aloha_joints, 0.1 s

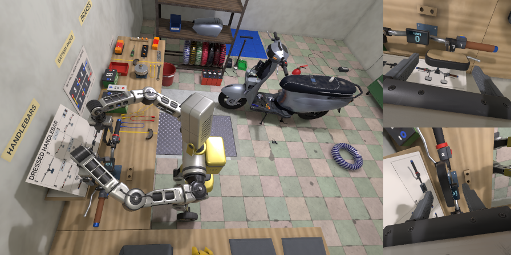R joints 115 15 -100 53 -69 101 129, 552 -125 371, 1 1 -100, -100 3 -1, 60. L joints 109 15 -85 53 -82 108 -145, 551 120 372, 1 0 -100, 8 100 0, 110. Torso joints 458. Base. Camera 192 470 1353, -12 -54 -83, -99 3 12
[1.894, 0.264, -1.483, 0.923, -1.425, 1.881, -2.522, 1.00, 2.012, 0.269, -1.751, 0.923, -1.196, 1.766, 2.255, 0.55, 0.458, 0.000, 0.000, 0.000]

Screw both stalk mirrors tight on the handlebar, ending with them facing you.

[1.958, 0.389, -1.504, 1.212, -1.401, 1.808, -2.368, 1.00, 2.075, 0.352, -1.712, 1.089, -1.192, 1.716, 2.304, 0.55, 0.459, 0.000, 0.000, 0.000]
